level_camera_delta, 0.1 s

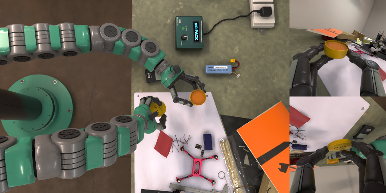R 52 827 60, 45 83 34, -48 -9 87, 41, tips 0 -30 145, 12 40 147, -12 16 143. L 183 850 104, 72 3 -70, -68 -15 -71, 37, tips 0 28 145, 12 -38 147, -12 -13 142. Camera 937, 0 99 13, 100 0 0

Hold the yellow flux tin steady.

R501539500500500501485t500516496i500471494m500500500 L500500500500500500485t500480494i500530493m500500500
